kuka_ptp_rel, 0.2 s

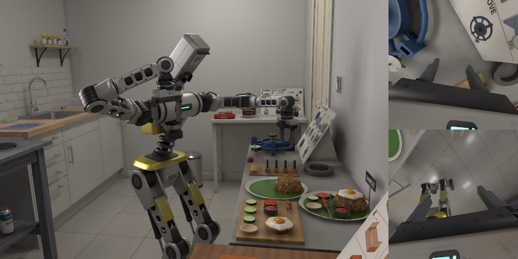R joints 142 69 -105 119 -57 111 -126, 300 -290 325, 0 0 -100, 0 -100 0, 110. L joints 64 77 -61 90 84 -94 81, 417 469 110, 0 1 -100, 94 -35 0, 64. Torso joints 375. Base. Camera 1213 -1162 534, -65 73 -19, 75 66 -4

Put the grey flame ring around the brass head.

L: PTP_REL {A1 4.77, A2 -10.20, A3 -3.55, A4 -7.97, A5 -3.23, A6 -0.97, A7 1.69}
